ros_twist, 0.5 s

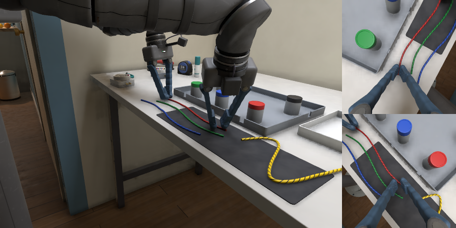R 675 58 823, -4 38 -93, 98 20 4, 10. L 502 254 815, 22 -12 -97, -46 -89 0, 1. Camera 657 -457 1042, -17 91 -38, 98 20 2

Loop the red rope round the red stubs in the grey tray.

right_twist: {linear: {x: -0.021, y: 0.025, z: 0.031}, angular: {x: -0.14, y: -0.05, z: 0.29}}
right_gripper: {position: 0.017}
left_twist: {linear: {x: -0.028, y: 0.025, z: 0.013}, angular: {x: 0.00, y: 0.00, z: 0.00}}
left_gripper: {position: 0.000}
